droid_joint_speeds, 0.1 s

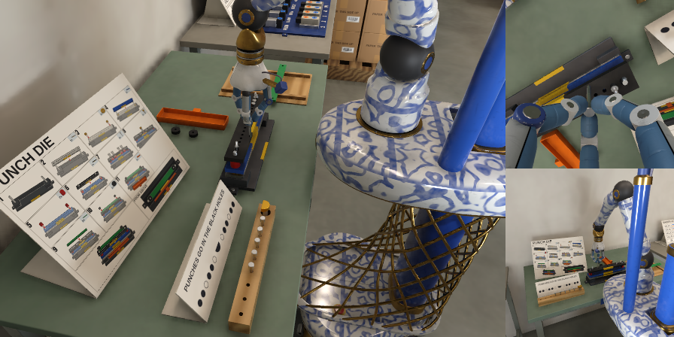R joints -53 16 -43 127 17 42 -31, 395 89 1003, 1 1 -100, 87 49 1, 7, tips 0 -11 146, 9 5 146, -11 6 146. Torso joints 593. Base. Camera 233 854 1530, 15 -73 -66, -98 -20 0

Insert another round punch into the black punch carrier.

[0.59, 0.02, -0.13, -0.09, 0.03, 0.11, -0.72, 1.00, 0.000, 0.000, 0.000, 0.000, 0.000, 0.000, 0.000, 0.000, 0.000, 0.005, 0.000, 0.000, 0.00]
